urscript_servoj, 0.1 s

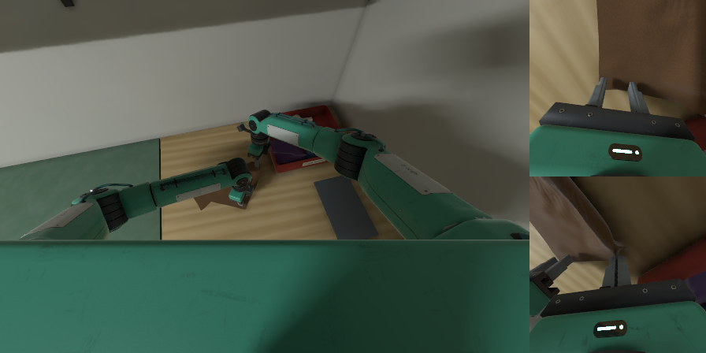R joints 59 0 -87 44 79 -75 -22, 621 31 62, -22 8 -97, 89 -39 -23, 3. L joints 39 26 -78 92 44 -80 136, 470 89 29, -1 1 -100, 94 -34 -1, 39. Torso joints 822. Base. Head 0 60. Camera 123 1 816, 50 0 -87, 0 -100 0
servoj([1.0381, -0.0009, -1.5239, 0.7687, 1.3750, -1.3177, -0.3904]) # right
rq_move(249) # right
servoj([0.6797, 0.4576, -1.3598, 1.6120, 0.7711, -1.4035, 2.3652]) # left
rq_move(166) # left
set_torso([0.822])
set_base([0.000, 0.000, 0.0000])
set_head([-0.0009, 1.0462])

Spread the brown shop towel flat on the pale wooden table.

servoj([1.0380, -0.0011, -1.5236, 0.7680, 1.3755, -1.3180, -0.3914]) # right
rq_move(246) # right
servoj([0.6767, 0.4546, -1.3607, 1.6047, 0.7678, -1.3984, 2.3633]) # left
set_base([0.000, 0.000, -0.0004])
set_head([0.0006, 1.0464])
